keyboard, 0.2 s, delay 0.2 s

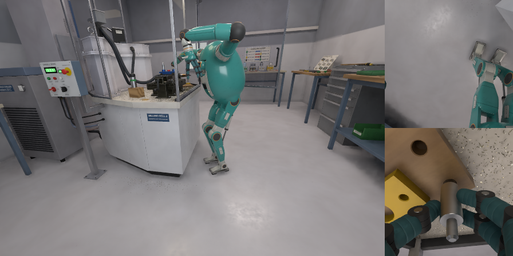R -214 205 2300, 11 94 32, -94 0 33, 13, tips 0 -15 145, 12 16 147, -12 14 146. L 4 67 1083, 16 99 -3, -51 11 85, 126, tips 0 75 145, 12 -74 147, -12 -74 147. Base. Camera 1067, -2 37 93, 100 4 0

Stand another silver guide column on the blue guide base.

R> a2 r19 s1 x13 thumb 0 -3 2 index 0 3 1 middle 0 2 2
